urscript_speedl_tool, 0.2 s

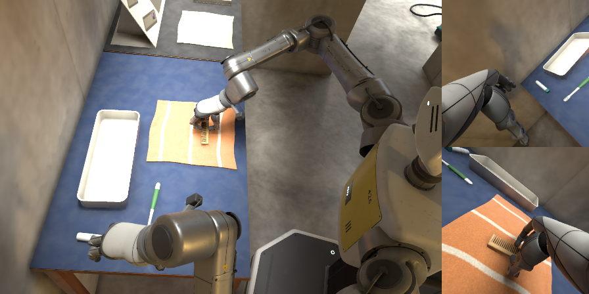R 41 960 779, 0 100 0, -100 0 3, 11, tips 17 32 123, 18 69 124, 7 49 68, -11 46 60. L -107 700 234, 0 100 0, 97 0 -25, 104, tips 9 10 133, 25 -112 135, 6 -113 135, -11 -113 131. Base. Camera 980, 8 80 59, 99 -10 0

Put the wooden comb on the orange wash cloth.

speedl(in_tool([0.001, -0.004, 0.035, 0.00, 0.00, 0.00]), a=5) # right
rq_move(255) # right
set_thumb([0.000, 0.000, 0.000]) # right
set_index([0.000, 0.000, 0.000]) # right
set_middle([0.000, 0.000, 0.000]) # right
set_ring([0.000, 0.000, 0.000]) # right
speedl(in_tool([0.000, 0.000, 0.000, 0.00, 0.00, 0.00]), a=5) # left
rq_move(0) # left
set_thumb([0.000, 0.000, 0.000]) # left
set_index([0.000, 0.000, 0.000]) # left
set_middle([0.000, 0.000, 0.000]) # left
set_ring([0.000, 0.000, 0.000]) # left
set_base([0.000, 0.000, 0.00])
